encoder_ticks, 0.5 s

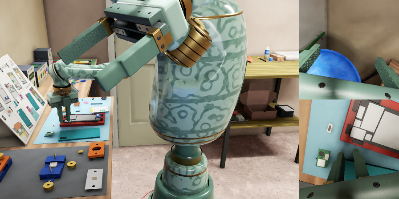R joints 51 4 -51 75 79 -129 -37, 504 -52 47, 6 -5 -100, -76 -65 -1, 19. L joints 133 11 67 133 66 123 -154, 203 610 451, 70 52 -50, 61 -79 2, 110. Torso joints 390. Base. Camera 113 918 531, 4 -93 -37, -100 -4 1
2623,2096,1472,2903,2942,581,1627,19,3558,2170,2807,3560,2800,3443,297,110,390,0,0,2048

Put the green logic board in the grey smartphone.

2688,2004,1518,2668,2877,738,1675,38,3558,2170,2807,3560,2800,3443,297,110,390,0,0,2048
